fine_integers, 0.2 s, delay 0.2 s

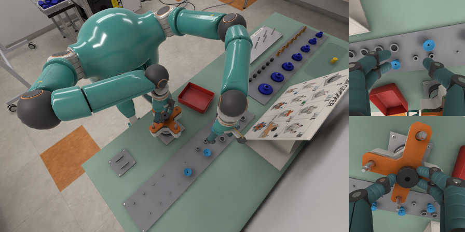R 408 -10 130, 0 1 -100, -45 89 1, 31, tips 0 -25 145, 12 23 146, -12 23 146. L 611 111 131, 1 6 -100, -8 -100 -6, 51, tips 0 35 145, 12 -34 147, -12 -33 146. Base. Camera 745 -158 756, -43 25 -87, 57 82 -5
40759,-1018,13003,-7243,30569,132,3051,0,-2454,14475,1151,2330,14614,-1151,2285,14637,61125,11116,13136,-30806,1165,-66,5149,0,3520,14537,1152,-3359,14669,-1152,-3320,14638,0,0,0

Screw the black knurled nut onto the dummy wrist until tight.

40701,-999,13140,-17189,26334,119,3841,0,-2835,14483,1152,2585,14616,-1151,2662,14648,61117,11100,13165,-30803,1165,-68,5176,0,3548,14541,1151,-3419,14666,-1152,-3338,14636,17,4,-1
